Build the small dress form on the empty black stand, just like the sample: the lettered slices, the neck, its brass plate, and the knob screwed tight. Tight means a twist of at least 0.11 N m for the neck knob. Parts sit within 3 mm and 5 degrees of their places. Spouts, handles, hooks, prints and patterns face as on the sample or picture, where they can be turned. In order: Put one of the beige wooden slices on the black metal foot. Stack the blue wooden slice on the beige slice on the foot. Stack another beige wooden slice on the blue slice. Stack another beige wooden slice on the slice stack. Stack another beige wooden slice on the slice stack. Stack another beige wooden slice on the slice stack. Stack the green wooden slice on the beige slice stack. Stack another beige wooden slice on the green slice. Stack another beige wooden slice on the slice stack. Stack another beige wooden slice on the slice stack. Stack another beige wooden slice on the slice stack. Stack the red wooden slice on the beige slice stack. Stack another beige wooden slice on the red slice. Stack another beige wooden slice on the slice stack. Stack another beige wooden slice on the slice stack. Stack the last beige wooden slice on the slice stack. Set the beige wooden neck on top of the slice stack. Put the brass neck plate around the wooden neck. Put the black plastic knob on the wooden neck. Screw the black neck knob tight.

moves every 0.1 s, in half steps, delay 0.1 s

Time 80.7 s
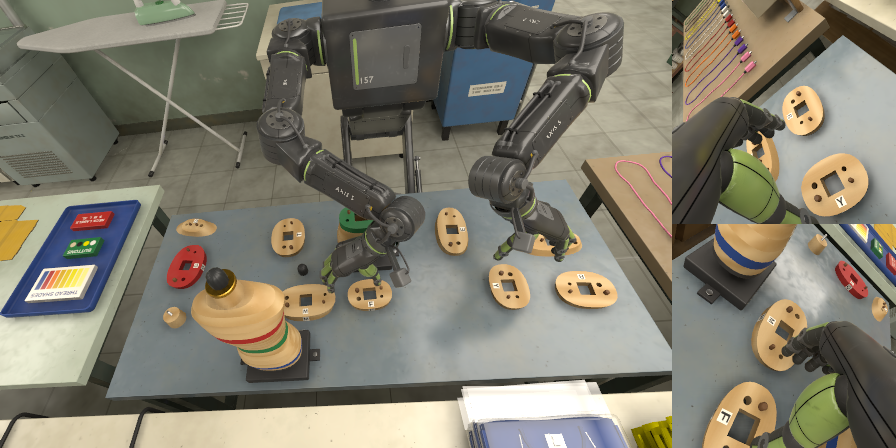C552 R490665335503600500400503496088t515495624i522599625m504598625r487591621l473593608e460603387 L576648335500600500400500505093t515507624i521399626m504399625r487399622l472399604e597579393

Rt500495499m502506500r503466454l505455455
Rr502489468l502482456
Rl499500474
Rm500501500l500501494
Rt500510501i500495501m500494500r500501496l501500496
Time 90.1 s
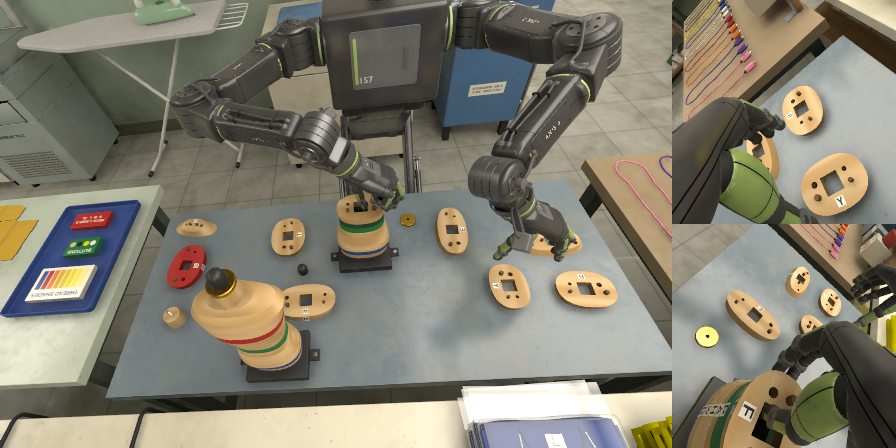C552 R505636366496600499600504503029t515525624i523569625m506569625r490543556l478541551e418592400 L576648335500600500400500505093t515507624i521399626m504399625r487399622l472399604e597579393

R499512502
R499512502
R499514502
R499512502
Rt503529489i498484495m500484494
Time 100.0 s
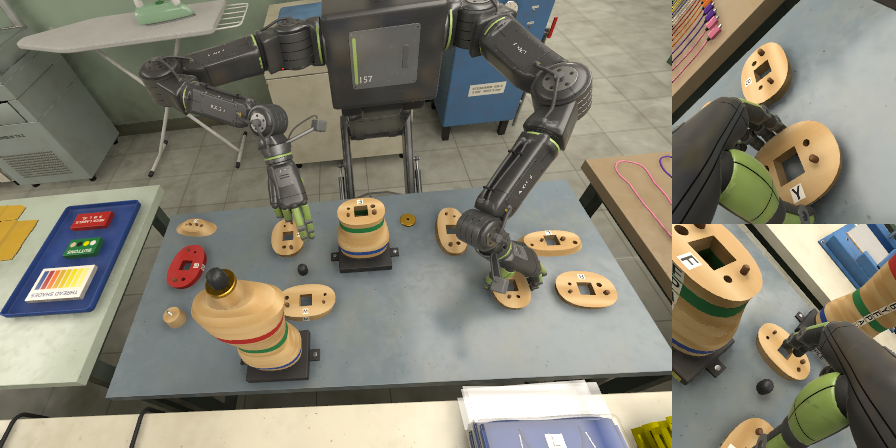C552 R463648372500600500526500404096t516487623i524606624m506607625r490540566l479539560e390591433 L578681336500600500400500504076t516499624i521408626m504409625r487411622l472410609e593598391

R502498501500498500500 Lt501466497i500513501m501507499r500503500
L500484503t501464496i500518501m501511499
R500498503 L500462503m501513499r500505500e504472501
Re499498502 L502432501500502500500t500466495i499519500m500514499r501506500l500501500e510454502
L503402502500506500500e519438508
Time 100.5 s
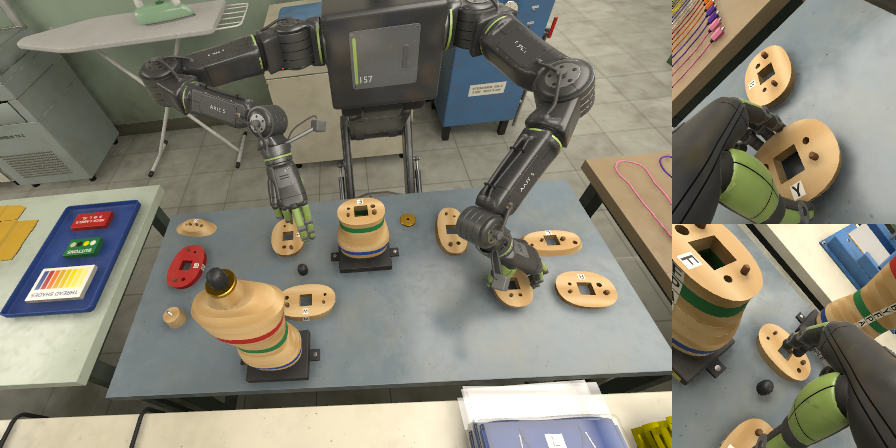C552 R463648372500600500527500404096t516487623i524606624m506607625r490540566l479539560e390591433 L577676336500600500400500504073t516495625i521406626m504407625r487409622l473408608e595592391

L502384504500516500500
L500376503500528500500
L494380505500538500500
L480390511500544500500e527434528
L460406519500548500500e514440525
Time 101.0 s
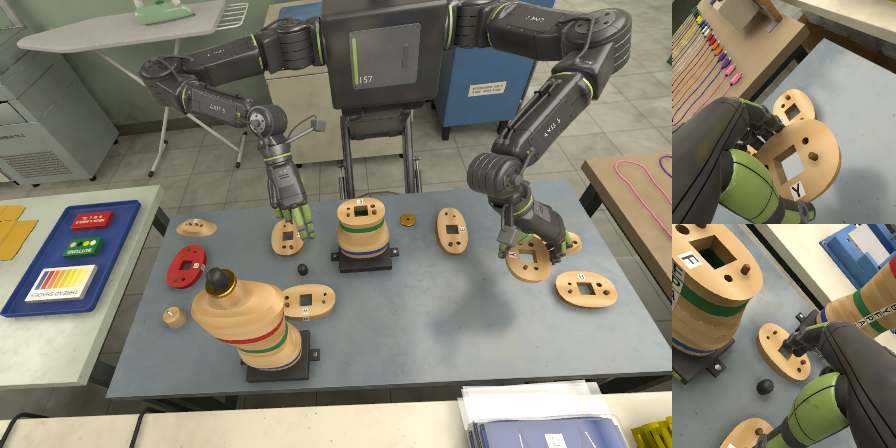C552 R463648372500600500527500404096t516487623i524606624m506607625r490540566l479539560e390591433 L576645337500600500404500528073t516495625i521407626m503407625r488410622l473409608e603573397

L437426527500548500500e502450518
L421446533500550500500
L412468536500550500500
L409482536500550500500
L408486538502552501500
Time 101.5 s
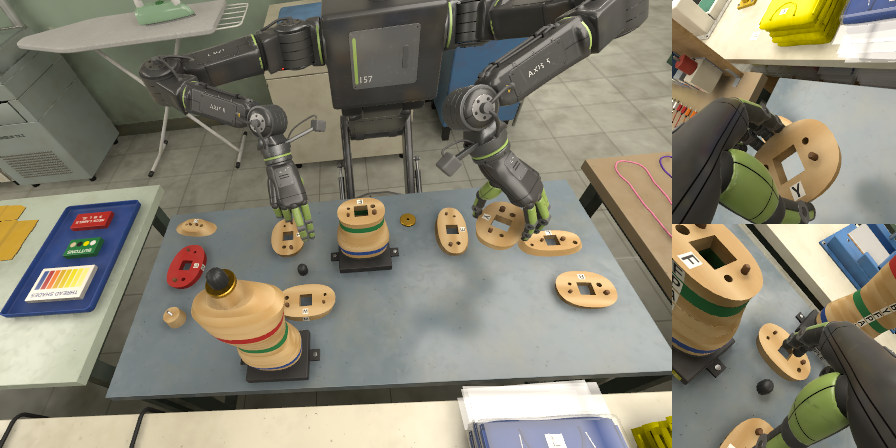C552 R463648372500600500527500404096t516487623i524606624m506607625r490540566l479539560e390591433 L556630345501600500427501569073t516495625i521407626m503407625r488410622l473409608e601564400

L406488537502552501500e472486495
L406488537500550500500t499465495i500517501m501513499e467486494
L404488540500548500500e464490492
L401486541500548503500e458492490
L398486541500544503500e451492490
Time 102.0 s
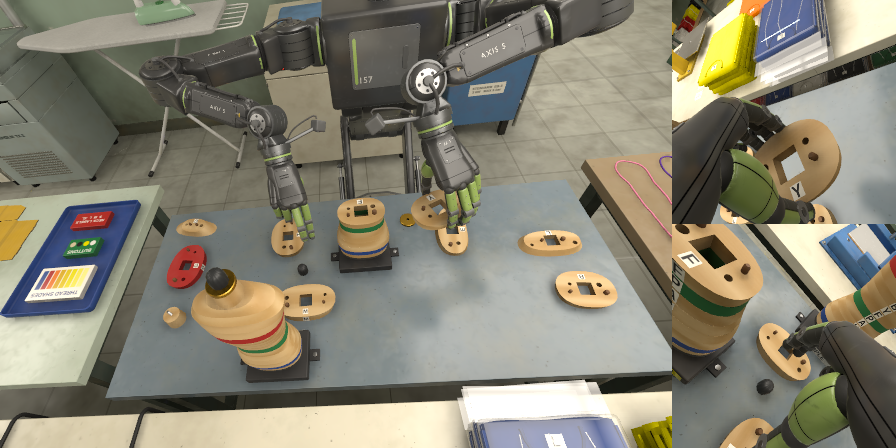C552 R463648372500600500527500404096t516487623i524606624m506607625r490540566l479539560e390591433 L529627355501600500468500595073t516495625i521407626m504407625r488410622l473409608e592561398

L398486541500540500500e444494490
L410488538500532500500e445496491
L433490529499520502500e456496494
L460492519500512503500
L486496510
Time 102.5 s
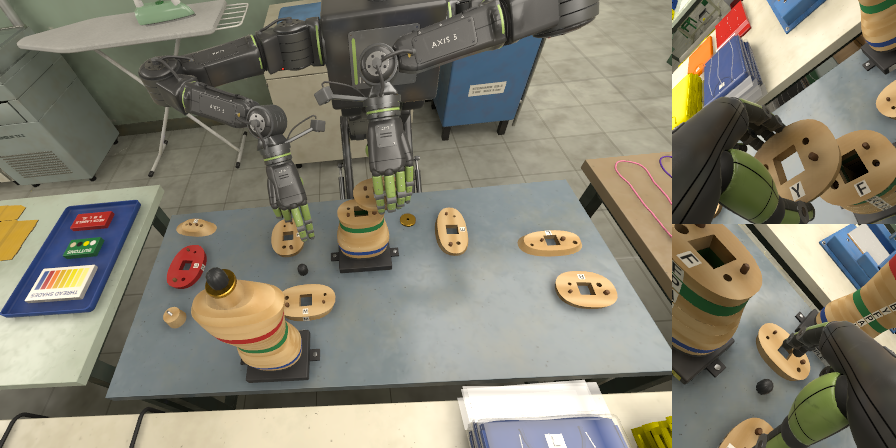C552 R463648372500600500527500404096t516487623i524606624m506607625r490540566l479539560e390591433 L505624364501600499497501600073t515495625i521407626m504407625r488410622l473409608e579560396

hold
hold
hold
hold
L492504501
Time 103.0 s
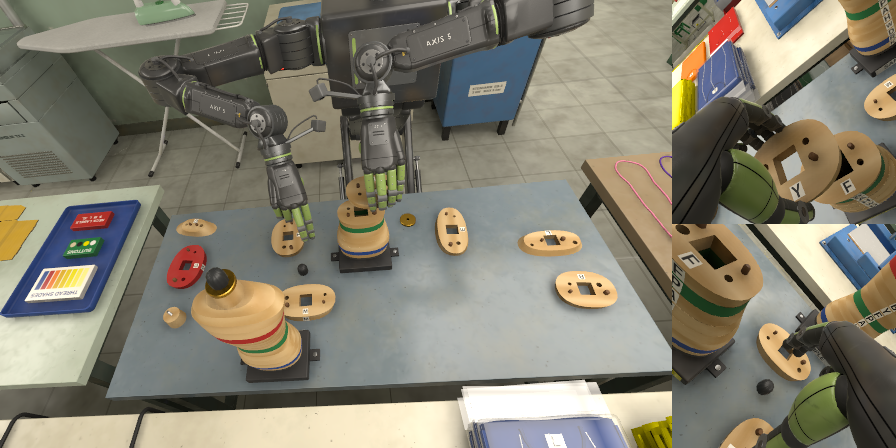C552 R463648372500600500527500404096t516487623i524606624m506607625r490540566l479539560e390591433 L504624364500600500498500600073t515495625i521407626m504407625r488410622l473409608e579560396

L483512503500500497500
L473524503
L469532505
L478530504
L491524503498502499500
